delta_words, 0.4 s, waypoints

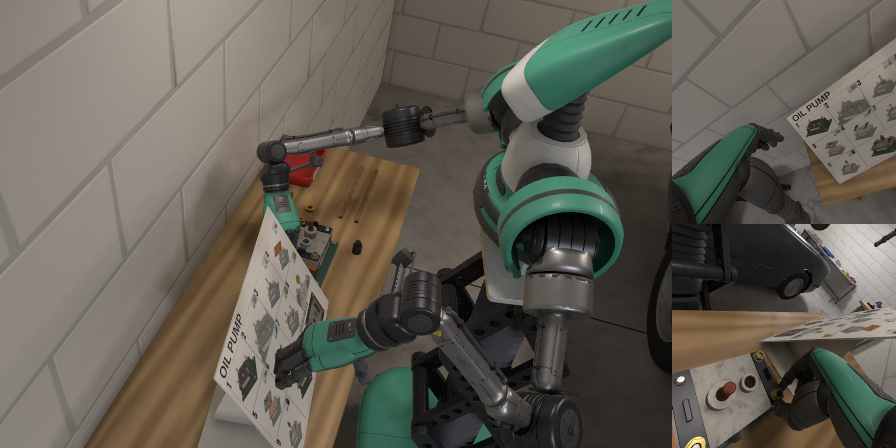R -3 1046 1072, 0 100 1, 33 1 -94, 4, tips 12 33 123, 16 59 124, 7 44 66, -10 41 58, -22 40 53. L 67 791 553, 0 100 0, 100 0 -9, 96, tips 15 12 123, 21 -106 124, 4 -106 125, -13 -107 122, -28 -104 102. Base. Camera 1132, 7 67 74, 99 -11 0

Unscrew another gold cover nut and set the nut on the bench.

R up 1 away 3 cw 50 close 2t502502500m500500500r500500500l500500500 L right 1 up 1 away 1 tipaway 0 B500500500
